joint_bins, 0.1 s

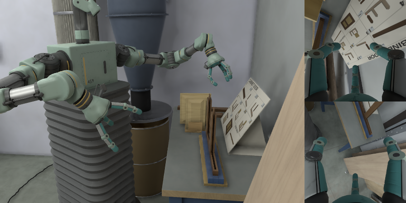R joints 65 71 -59 122 -98 67 -138, 456 -218 261, 30 63 -71, 94 -30 13, 142, tips 0 -82 147, 71 41 147, -71 41 147. L joints 49 70 -22 96 109 -104 -39, 534 497 292, 54 -10 -84, -2 99 -13, 82, tips 0 49 147, 42 -24 147, -42 -24 147. Torso joints 363. Base. Camera 1016 -778 600, -58 76 -31, 80 60 -2

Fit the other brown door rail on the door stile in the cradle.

128 128 128 128 128 128 128 255 128 128 128 128 128 128 128 128 128 126 132 126 116 135 123 119 147 128 128 128 128 128 128 128 128 128 128 128 128 128
